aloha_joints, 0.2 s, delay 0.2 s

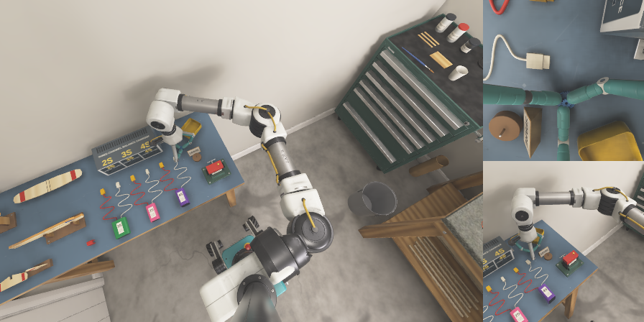R joints 93 20 -83 74 -96 94 -99, 620 -2 -14, 0 0 -100, 88 -47 0, 8, tips 0 -9 167, 10 6 167, -9 5 167. Torso joints 254. Camera 136 -33 891, 31 -18 -93, -51 -86 0
[1.620, 0.349, -1.444, 1.284, -1.675, 1.647, -1.729, 0.05, 0.000, -0.009, 0.167, 0.010, 0.006, 0.167, -0.009, 0.005, 0.167, 0.254]

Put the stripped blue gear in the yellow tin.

[1.644, 0.412, -1.427, 1.388, -1.709, 1.605, -1.710, 0.02, 0.000, 0.005, 0.156, -0.009, -0.006, 0.155, 0.009, -0.005, 0.155, 0.254]
